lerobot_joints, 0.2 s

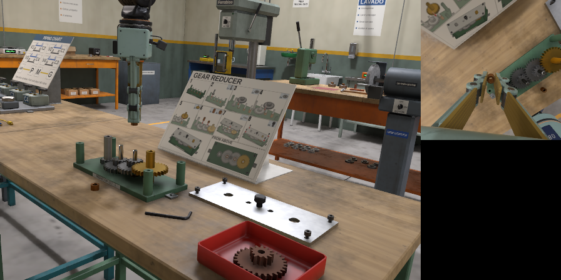R joints 0 28 111 0 41 46, 720 1 146, 0 0 -100, -72 -70 0, 18. Torso joints 81. Base. Camera 37 -883 356, 74 63 -24, 66 -75 7
{"j1.pos": -0.1, "j2.pos": 28.2, "j3.pos": 111.0, "j4.pos": 0.0, "j5.pos": 40.6, "j6.pos": 45.8, "grip.pos": 10, "t1.pos": 81.2, "forward.pos": 0.0, "left.pos": 0.0, "turn_left.pos": 0.0}

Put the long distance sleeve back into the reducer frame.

{"j1.pos": 1.8, "j2.pos": 26.5, "j3.pos": 114.6, "j4.pos": 0.1, "j5.pos": 38.8, "j6.pos": 43.8, "grip.pos": 0, "t1.pos": 81.1, "forward.pos": -0.1, "left.pos": -0.1, "turn_left.pos": 0.0}
